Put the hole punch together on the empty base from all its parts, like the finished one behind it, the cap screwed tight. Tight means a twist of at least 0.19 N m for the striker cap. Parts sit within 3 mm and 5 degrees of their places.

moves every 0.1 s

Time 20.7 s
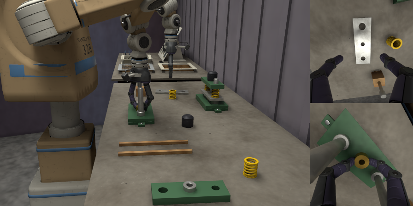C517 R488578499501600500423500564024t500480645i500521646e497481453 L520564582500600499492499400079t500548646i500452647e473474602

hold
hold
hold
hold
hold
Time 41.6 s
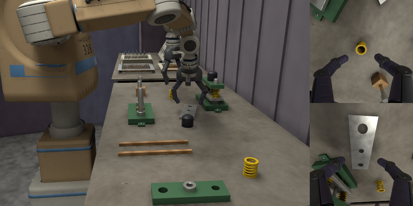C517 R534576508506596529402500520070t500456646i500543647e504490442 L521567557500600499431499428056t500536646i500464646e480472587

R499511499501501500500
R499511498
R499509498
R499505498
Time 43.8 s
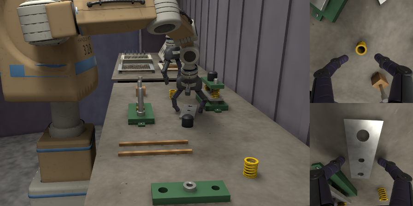C517 R534584508506595530402499521070t500456646i500543646e504496442 L521567557500600499431499428056t500536646i500464646e480472587

hold
hold
hold
Ri500499501
R499501498
hold
R499502498
R499503499
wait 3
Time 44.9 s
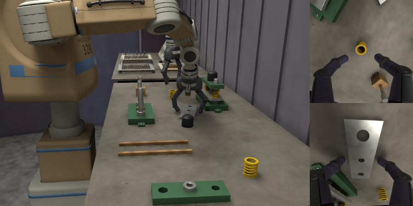C517 R534584508506595530402499521069t500458646i500543646e504496442 L521567557500600499431499428056t500536646i500464646e480472587

Rt500505500i500495500
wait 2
R499502498t500505500
Rt500505500
Rt500505500i500499500
Rt500505500
Rt500505500
R498500499t500505500i500499500
Rt500505500i500499500
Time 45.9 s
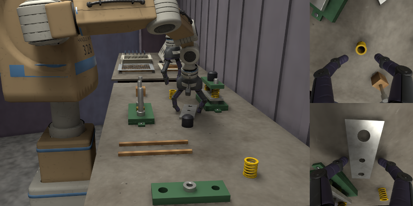C517 R535583507506595530402500521063t500464646i500544646e504496442 L521567557500600499431499428056t500536646i500464646e480472587

R498499499t500505500
Rt500505500
Rt500505500
Rt500504499i500493500
Rt500512497i500480498
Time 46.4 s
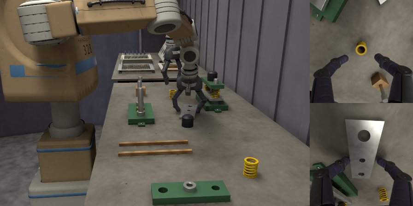C517 R535583507507595530402500521055t500468646i500540646e504496442 L521567557500600499431499428056t500536646i500464646e480472587

Rt500520494i500469494
Rt500521493i500471492
R498499499t500524492i500469491
Rt500525493i500469491
hold
R497496499t500524493
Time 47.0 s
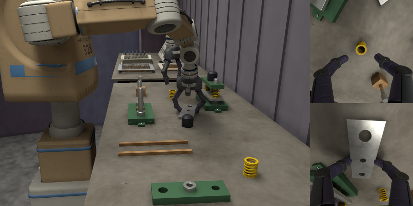C517 R534583507506595530402500521047t500471646i500535646e504496442 L521567557500600499431499428056t500536646i500464646e480472587

R495491499500499500500
R487486498500497500500
R475484494500494500500
R464484490501490500500t500517494i500476492
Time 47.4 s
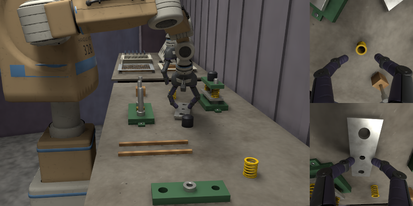C517 R527579506505595530401500515034t500478645i500529646e505493439 L521567557500600499431499428056t500536646i500464646e480472587

R457487484500487500500t500519493i500473491
R460492475500487500500
R470495463500489500500i500472490
R482497453500492501500
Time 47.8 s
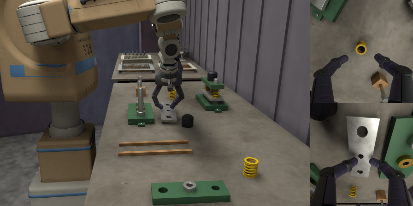C517 R513577495501595530400501499006t500491641i500514641e506489426 L521567557500600499431499428056t500536646i500464646e480472587

R492498448500494501500t500514494i500474490e499495453
R495501446500495501500t500510497i500487496
R499499501500500500500t500492507i500509508
Rt500492507i500508508
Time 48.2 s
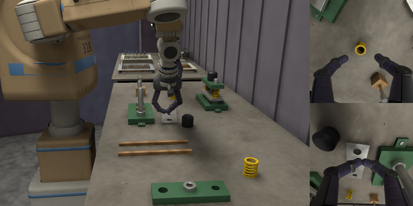C517 R511577486499595531400501495001t500492643i500510643e505488412 L521567556500600500431500428056t500536646i500464646e481472587

Rt500496505i500505506
Rt500502501i500499502
Rt500505500i500495500
Rt500501500i500500499
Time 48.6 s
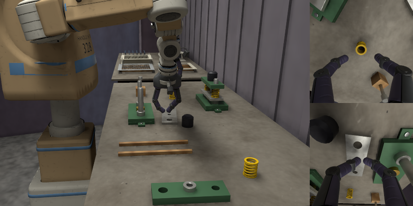C517 R512577487499595531400501496002t500492646i500511647e506488416 L521567557500600499431499428056t500536646i500464646e481472587

R500499503t500490500i500507500
R500499508500501500500
R500498515
R501498523500502500500i500502500
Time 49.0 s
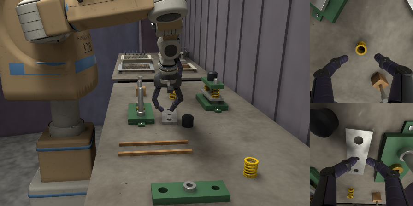C517 R512577492499595530400500497019t500482646i500518647e506488419 L521567557500600499431499428056t500536646i500464646e481472587

R502499530500502500500
R503499533500503500500
R504499533
R503499532500502499500
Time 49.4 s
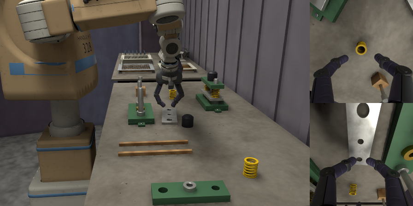C517 R514577505500595530400500500020t500481646i500518647e506490433 L521567557500600499431499428056t500536646i500464646e481472587

R502499533500503499500
R502499534501503500500
R502504527501502500500
R501511516
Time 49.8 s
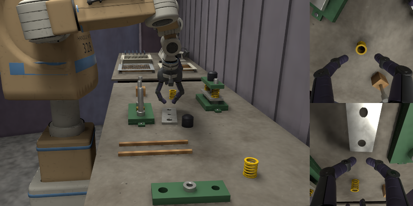C517 R516578518500595530400499503020t500481646i500518647e503492446 L521567557500600499431499428056t500536646i500464646e481472587

R500513507500501499500
R500510502
R499505499
hold
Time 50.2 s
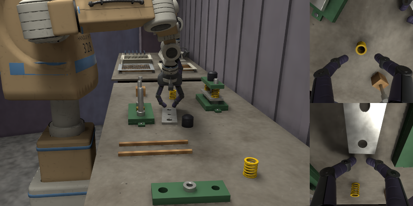C517 R516583519501596530400500504020t500481646i500518647e502495449 L521567557500600499431499428056t500536646i500464646e481472587

hold
R499498499
hold
R499499498
R498501496
R498501493
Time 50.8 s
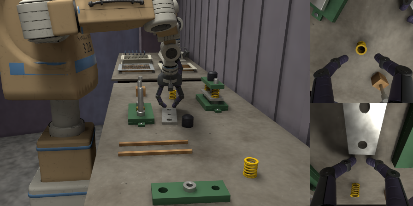C517 R516583519501595530400500504020t500481646i500518647e502496448 L521567557500600499431499428056t500536646i500464646e481472587

R498500489
R499499486
R499499483
R498499481
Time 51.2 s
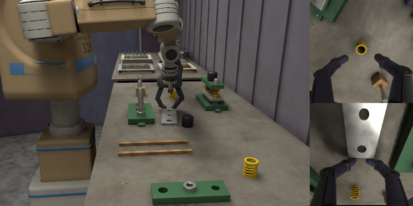C517 R515583514502595530400500504020t500481646i500518647e504495443 L521567557500600499431499428056t500536646i500464646e481472587

R498499481
R498499481e504496485
R498499482
R499500481
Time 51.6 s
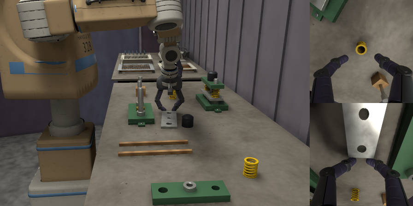C517 R515583507502595530400500504020t500481646i500518647e505494436 L521567557500600499431499428056t500536646i500464646e481471587

R499500481t500501500
R499499481i500501500
R498498482
R498498482
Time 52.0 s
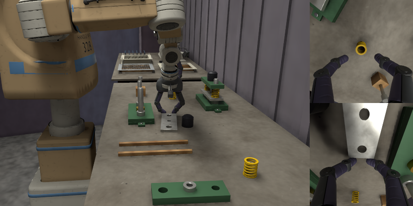C517 R515583500502595530400500504020t500482646i500518647e506494429 L521567557500600499431499428056t500536646i500464646e481471587

R498499483
R499499483
R499498483t500499500
R498498484
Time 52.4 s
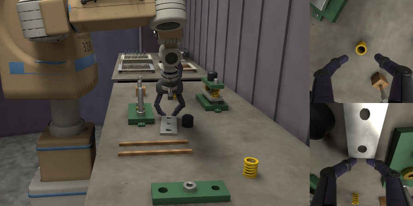C517 R514583493502595530400500504020t500482646i500519647e507493423 L521567557500600499431499428056t500536646i500464646e481471587

R498499486
R498499489
R499499493
R499499496i500499500
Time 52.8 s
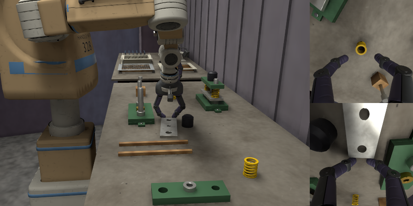C517 R514583489501595530400500504020t500481646i500518647e507493419 L521567557500600499431499428056t500536646i500464646e481471587

hold
hold
R499495499
R499489499
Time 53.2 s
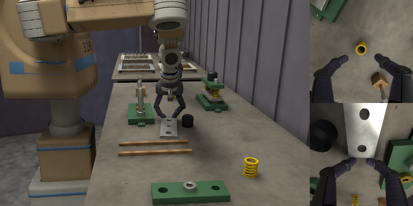C517 R514582488501595530400500504020t500481646i500518647e507493419 L521567557500600499431499428056t500536646i500464646e481471587

R499479499
R499473496
R499477484497500500500
R498485471493500500500
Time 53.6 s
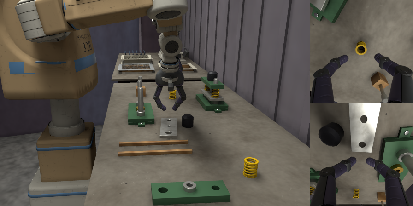C517 R514574484502596527400501504020t500481646i500518647e506487416 L521567557500600499431499428056t500536646i500464646e481471587

R497493465490501501500
R497497463490501501500
R497498462490501501500
R497498461490500500500
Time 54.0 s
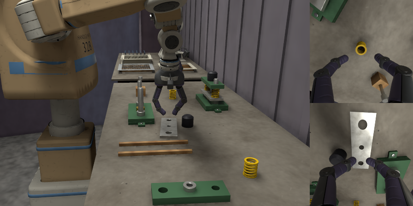C517 R513573468501599514400500506020t500481646i500518647e504483410 L521567557500600499431499428056t500536646i500464646e481471587

R497499462490500500500
R497501463491500501500
R497506469492500501500
R498510479494500500500
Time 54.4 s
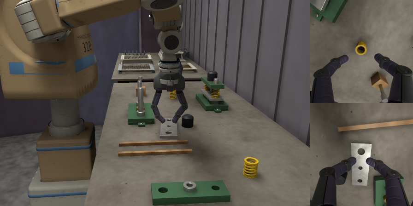C517 R512575454500600503400500505020t500481646i500518647e503482405 L521567557500600499431499428056t500536646i500464646e481471587

R499511490
R499509497
hold
hold
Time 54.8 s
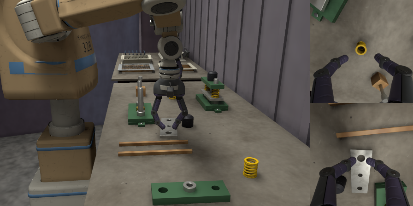C517 R512578453500600501400500505020t500481646i500518647e503484405 L521567557500600499431499428056t500536646i500464646e481471587

R499499500
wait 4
R499499501
hold
hold
hold
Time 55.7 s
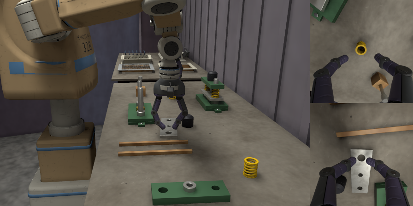C517 R512578453500600501400500505020t500481646i500518647e503484406 L521567557500600499431499428056t500536646i500464646e481471587

Rt500488500i500512500
R498501500t500477500i500523500
R498503500
R498506500500501500500
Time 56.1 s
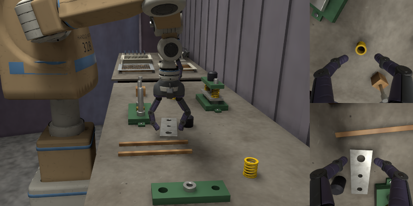C517 R512579453500600501400500505060t500460646i500537647e503485406 L521567557500600499431499428056t500536646i500464646e481471587

R499506500
R499506500
R499503500
R498502500i500501500
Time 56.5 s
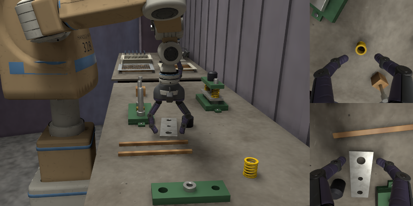C517 R512582453500600501400500506065t500458646i500540647e504487406 L521567557500600499431499428056t500536646i500464646e481471587

hold
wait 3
R499499499
R499500499
R499501499
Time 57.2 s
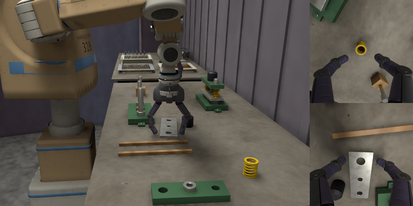C517 R512582453500600501400500506066t500458646i500541647e504487406 L521567557500600499431499428056t500536646i500464646e481471587

R499502500
R499502500
R499503500
R499502499
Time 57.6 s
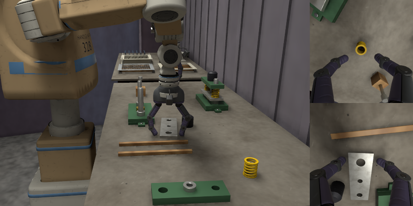C517 R512584453500600501400500506066t500458646i500541646e504488406 L521567557500600499431499428056t500536646i500464646e481471587

R499499500
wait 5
Rt500502500i500498500
R499499499t500505500i500495500
hold
Rt500505500i500495500
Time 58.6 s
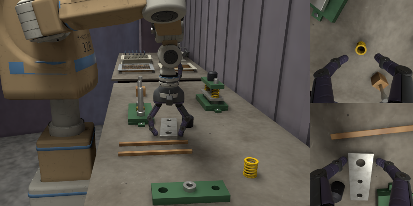C517 R512584453500600501400500506059t500462646i500538646e504488406 L521567557500600499431499428056t500536646i500464646e481471587

Rt500505500i500495500
Rt500505500i500495500
Rt500499500i500495500
Rt500499500i500495500
